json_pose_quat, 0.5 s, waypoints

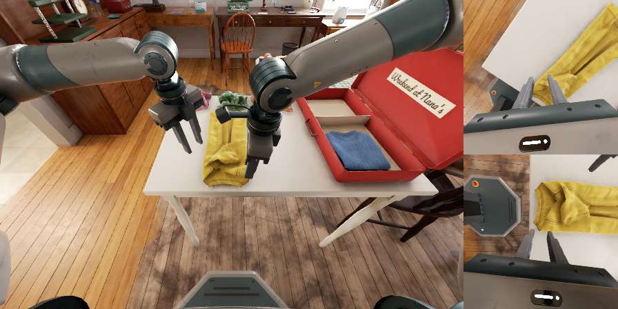R 439 -50 75, 7 8 -99, 99 -9 7, 34. L 519 120 93, 5 -9 -99, 77 -63 10, 37. Base. Head 0 48. Camera 134 0 477, 67 0 -75, 0 -100 0
{"right": {"position": [0.439, -0.050, 0.075], "rotation": [0.004, -0.738, -0.673, -0.054], "gripper": 0.034}, "left": {"position": [0.519, 0.120, 0.093], "rotation": [0.053, 0.903, 0.426, 0.001], "gripper": 0.037}, "base": [0.000, 0.000, 0.000], "head": [-0.001, 0.838]}

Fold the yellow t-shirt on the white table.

{"right": {"position": [0.435, -0.052, 0.054], "rotation": [-0.004, -0.590, -0.803, -0.083], "gripper": 0.037}, "left": {"position": [0.446, 0.102, 0.064], "rotation": [0.081, 0.849, 0.523, 0.005]}}
